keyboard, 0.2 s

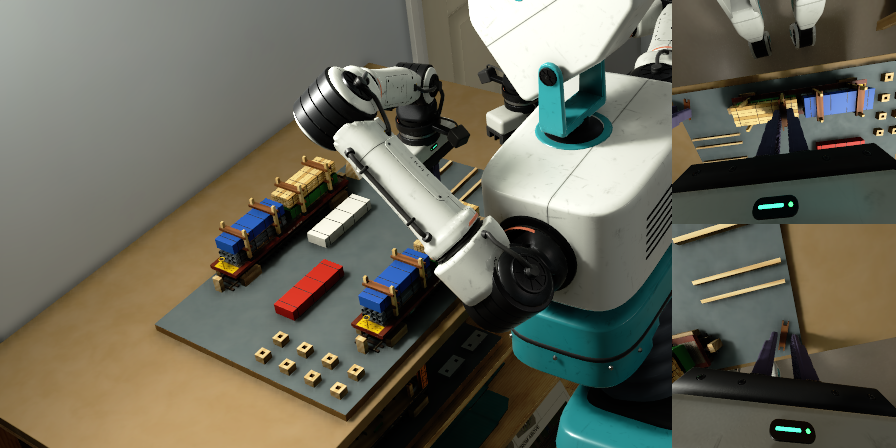R 175 1160 1655, 0 100 0, 86 0 50, 25. L -7 1072 1453, 0 100 0, -62 0 -78, 12. Base. Camera 1203, -9 58 81, 99 15 0

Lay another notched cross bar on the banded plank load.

R> f1 L> f4 x12
